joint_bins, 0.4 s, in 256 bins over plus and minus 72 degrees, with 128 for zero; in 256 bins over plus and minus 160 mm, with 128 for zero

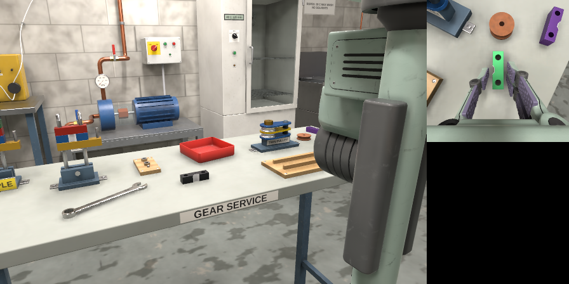R joints 94 83 -72 77 98 -83 139, 660 -468 29, 45 18 -87, 38 -93 0, 36. Torso joints 613. Base. Camera -57 425 336, 84 -46 -29, -49 -87 -2

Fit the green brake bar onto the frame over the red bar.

128 128 128 128 128 128 128 0 128 128 128 128
